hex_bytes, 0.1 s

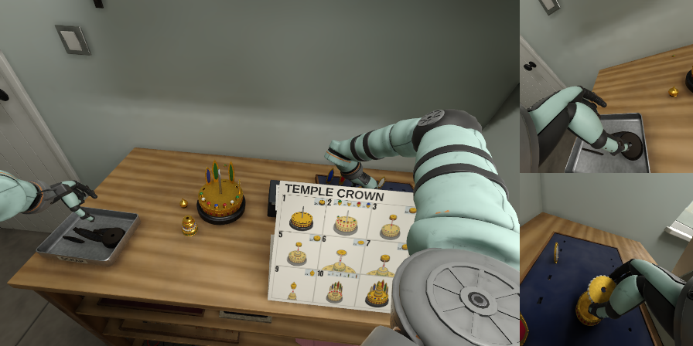R 379 517 549, 21 93 31, 82 0 -57, 25, tips 13 13 105, 13 63 105, 5 37 55. L -398 443 379, 34 93 16, 42 0 -91, 46, tips 13 1 104, 13 -80 105, 5 -37 62. Base. Head -35 35. Camera 593, 3 64 77, 100 -5 0

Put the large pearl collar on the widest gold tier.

7CD800880800800800DFE8008008008008008008008008008008008008008008006BE800800800800800800800800800800800800800800
